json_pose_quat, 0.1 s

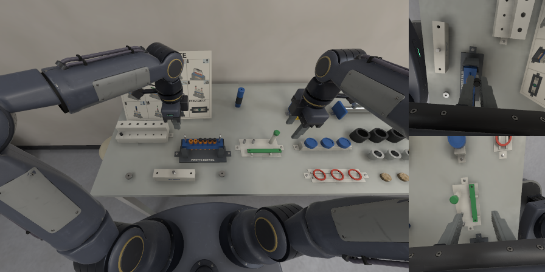R 341 -332 977, 1 0 -100, -100 9 -1, 50. L 402 50 971, 0 0 -100, 100 -9 0, 10. Base. Head -6 55. Camera 43 -8 1406, 56 -6 -82, -10 -100 0
{"right": {"position": [0.341, -0.332, 0.977], "rotation": [0.003, -0.675, 0.738, -0.001], "gripper": 0.050}, "left": {"position": [0.402, 0.050, 0.971], "rotation": [0.001, -0.738, -0.674, 0.000], "gripper": 0.010}, "base": [0.000, 0.000, 0.000], "head": [-0.098, 0.966]}

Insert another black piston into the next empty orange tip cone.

{"left": {"position": [0.388, 0.012, 0.975], "rotation": [0.000, -0.739, -0.674, 0.001], "gripper": 0.000}, "head": [-0.097, 0.966]}
